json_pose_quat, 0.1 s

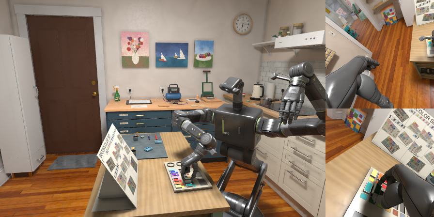R 622 -10 43, 15 5 -99, 79 -61 8, 14, tips 15 27 124, 15 67 125, 7 44 63, -10 43 56, -22 42 51. L 414 343 397, 0 0 -100, -100 0 0, 96, tips 15 12 123, 21 -106 124, 4 -106 125, -13 -107 122, -28 -104 102. Base. Camera 1378 493 632, -72 -65 -23, -67 74 0
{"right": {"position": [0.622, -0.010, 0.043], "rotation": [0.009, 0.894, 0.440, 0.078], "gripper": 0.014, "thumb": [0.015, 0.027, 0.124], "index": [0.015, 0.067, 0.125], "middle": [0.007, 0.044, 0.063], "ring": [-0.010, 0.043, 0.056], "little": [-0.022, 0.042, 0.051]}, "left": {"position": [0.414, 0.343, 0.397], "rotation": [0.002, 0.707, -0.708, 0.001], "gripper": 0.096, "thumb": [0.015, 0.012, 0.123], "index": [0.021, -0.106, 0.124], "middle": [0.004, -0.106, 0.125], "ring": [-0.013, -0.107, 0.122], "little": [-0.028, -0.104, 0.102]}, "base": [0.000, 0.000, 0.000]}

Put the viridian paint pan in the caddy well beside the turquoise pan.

{"right": {"position": [0.622, -0.010, 0.042], "rotation": [0.006, 0.894, 0.440, 0.081], "gripper": 0.000, "thumb": [0.016, 0.039, 0.121], "index": [0.017, 0.056, 0.122], "little": [-0.021, 0.042, 0.050]}, "left": {"position": [0.414, 0.343, 0.398], "rotation": [0.001, 0.707, -0.708, 0.001]}}
